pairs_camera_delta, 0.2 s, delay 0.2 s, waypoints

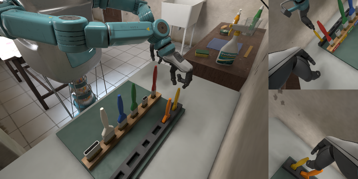R 185 -23 575, 8 78 62, 75 37 -56, 14, tips 15 27 124, 15 67 126, 6 44 74. L 123 -162 783, 2 74 67, -65 -50 58, 14, tips 15 -26 124, 15 -68 125, 6 -43 74. Base. Camera 562, -3 -74 -67

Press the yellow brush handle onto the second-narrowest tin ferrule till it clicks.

R: position x=+3 y=+22 z=+17 rotation rx=-0.2 ry=+0.0 rz=-0.4 grip=-1 thumb thumb_x=+0 thumb_y=+1 thumb_z=-1 index index_x=+0 index_y=-1 index_z=+0 middle middle_x=+0 middle_y=+0 middle_z=-1 | L: position x=+0 y=+0 z=+0 grip=+1 thumb thumb_x=-1 thumb_y=+1 thumb_z=+0 index index_x=+0 index_y=+0 index_z=+0 middle middle_x=+0 middle_y=+0 middle_z=+0 | base forward=+0 left=+0 turn_left=+0.0
